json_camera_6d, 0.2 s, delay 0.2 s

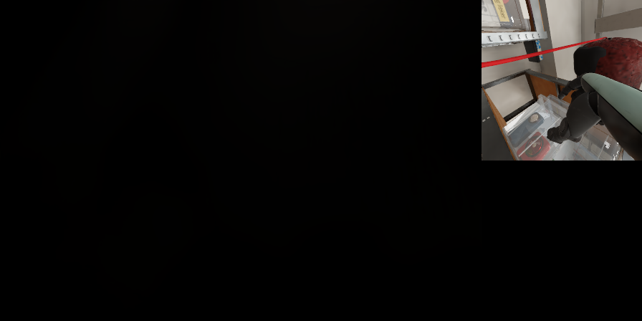R 396 -270 1271, 82 -32 48, -5 -86 -50, 41, tips 15 8 125, 24 84 126, 5 43 75, -11 40 66, -27 38 59. Base. Camera 2341, 3 -58 -81
{"arm": {"position": [0.396, -0.270, 1.271], "rotation": [-0.577, -0.387, 0.719, -0.047, -0.863, -0.502], "gripper": 0.041, "thumb": [0.015, 0.008, 0.125], "index": [0.024, 0.084, 0.126], "middle": [0.005, 0.043, 0.075], "ring": [-0.011, 0.040, 0.066], "little": [-0.027, 0.038, 0.059]}, "base": [0.000, 0.000, 0.000]}

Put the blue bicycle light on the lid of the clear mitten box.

{"arm": {"position": [0.405, -0.313, 1.236], "rotation": [-0.545, 0.004, 0.838, -0.285, -0.941, -0.181], "gripper": 0.041, "thumb": [0.015, 0.008, 0.125], "index": [0.024, 0.084, 0.126], "middle": [0.005, 0.043, 0.074], "ring": [-0.011, 0.040, 0.066], "little": [-0.027, 0.038, 0.059]}, "base": [0.000, 0.000, 0.000]}
